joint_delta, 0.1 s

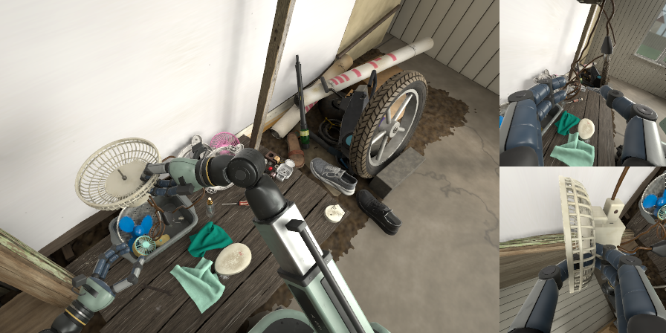R joints 0 128 108 35 -74 150, 639 -33 738, 70 55 -46, -36 -28 -89, 0, tips 0 7 138, 12 20 150, -12 19 150. L joints 16 90 100 88 -91 16, 612 77 515, 25 -97 -4, -92 -25 29, 50, tips 0 35 146, 12 -33 146, -12 -33 147. Torso joints 19. Camera 250 83 1340, 36 -43 -82, -68 -72 8

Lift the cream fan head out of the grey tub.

R501500498502504498500t500525475i500465483m500467485 L500500500500500500501t500500500i500500500m500500500
